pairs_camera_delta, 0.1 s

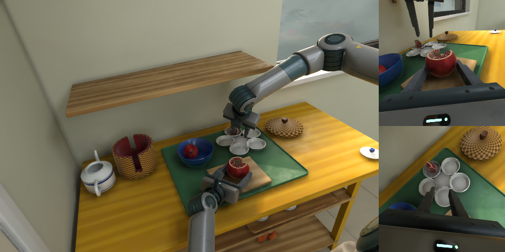R 216 25 1018, 16 45 88, 85 39 -35, 42. L 186 176 923, 56 -25 79, 82 23 -52, 85. Base. Camera 697, -10 -84 -53

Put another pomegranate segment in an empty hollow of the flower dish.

R: position x=-5 y=+9 z=-20 rotation rx=-3.5 ry=+6.1 rz=+8.0 | L: position x=+0 y=+0 z=+0 rotation rx=+0.0 ry=+0.0 rz=+0.0 grip=-5 | base forward=+0 left=+0 turn_left=+0.0
